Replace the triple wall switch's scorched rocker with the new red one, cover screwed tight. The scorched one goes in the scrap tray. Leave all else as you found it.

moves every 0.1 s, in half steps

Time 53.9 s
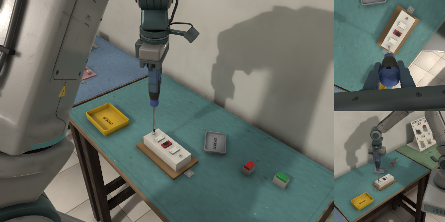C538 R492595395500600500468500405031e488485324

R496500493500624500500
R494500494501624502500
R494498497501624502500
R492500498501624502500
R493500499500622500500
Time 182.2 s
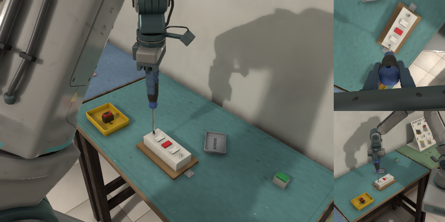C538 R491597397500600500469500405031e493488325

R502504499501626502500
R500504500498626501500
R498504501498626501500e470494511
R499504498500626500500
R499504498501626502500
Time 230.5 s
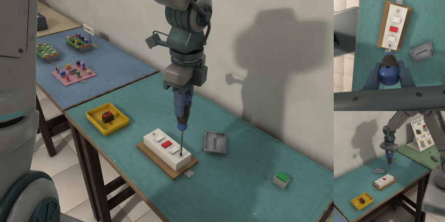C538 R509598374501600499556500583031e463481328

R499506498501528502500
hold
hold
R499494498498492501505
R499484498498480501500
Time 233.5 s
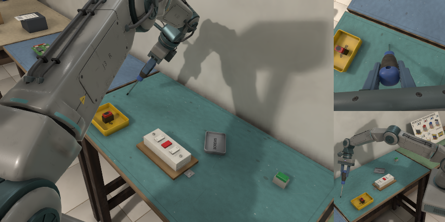C538 R484616456449584518534500594032e481534370

R551556482
R550566483498500496505
R543568482
R539570484
R534570487e514548506
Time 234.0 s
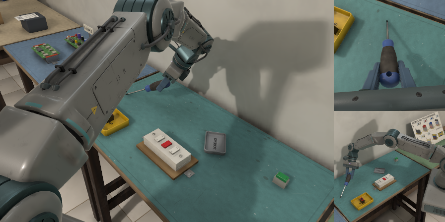C538 R496632452450584518535500594032e489543370

R527574488
R520570491
R512556493
R507536496499500498519
R502518499
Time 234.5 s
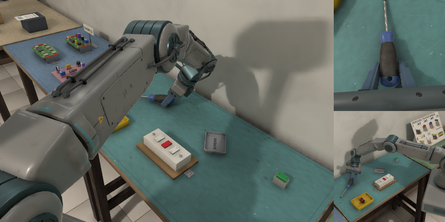C538 R500646450450585518535500594049e492555371

hold
hold
hold
hold
hold
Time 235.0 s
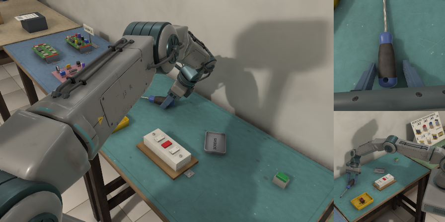C538 R500647450450585518535500594051e491555372

R512460496
R520422491500500500540
R525400491500500500540
R520404491500500500540
R518404495500500500529
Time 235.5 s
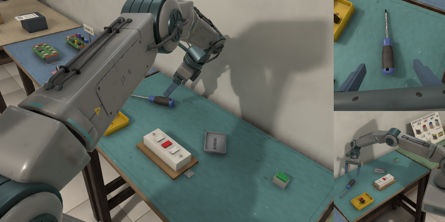C538 R504626449450585518535500594106e492543369

R515402494
R515402494
R513410495
R507442496
hold
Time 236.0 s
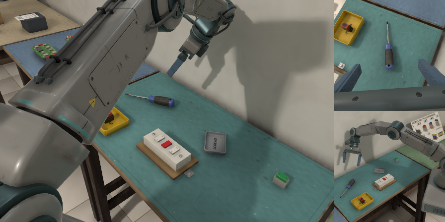C538 R507606448451585518535500594110e492531365

hold
hold
hold
hold
hold
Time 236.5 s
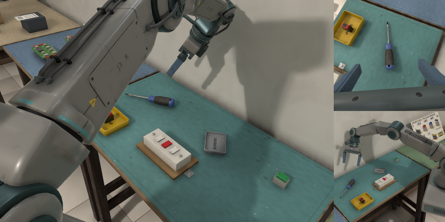C538 R507606448450585518535500594110e492531365

hold
hold
hold
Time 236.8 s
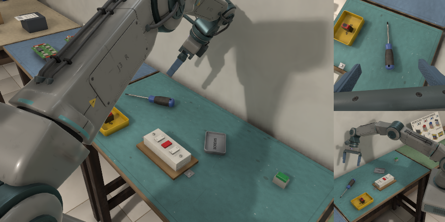C538 R507606448450585518535500594110e492532365

hold
hold
hold
hold
hold
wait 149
done
